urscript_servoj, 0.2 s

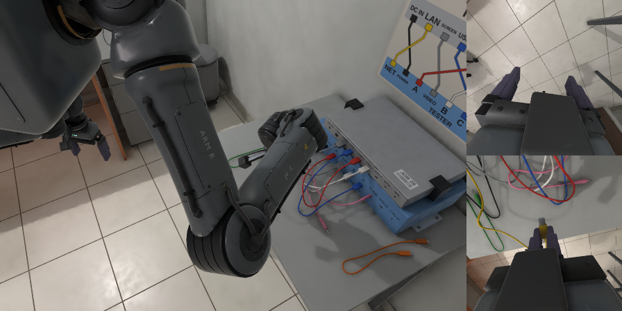R joints -43 24 35 117 -72 -57 117, 177 -482 893, 9 -16 -98, -84 -54 1, 14. L joints -23 13 -37 110 37 -82 2, 220 120 820, 0 0 -100, 0 -100 0, 94. Torso joints 576. Base. Camera -342 -443 1604, 63 12 -77, 19 -98 1
servoj([-0.7445, 0.4262, 0.6077, 2.0454, -1.2623, -0.9872, 2.0457]) # right
rq_move(217) # right
servoj([-0.4079, 0.2195, -0.6529, 1.9136, 0.6435, -1.4328, 0.0407]) # left
rq_move(0) # left
set_torso([0.576])
set_base([0.000, 0.000, 0.0000])

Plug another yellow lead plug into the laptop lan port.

servoj([-0.7338, 0.5659, 0.5420, 2.0498, -1.2959, -0.9337, 2.1598]) # right
rq_move(255) # right
servoj([-0.4064, 0.2186, -0.6524, 1.9130, 0.6429, -1.4334, 0.0403]) # left
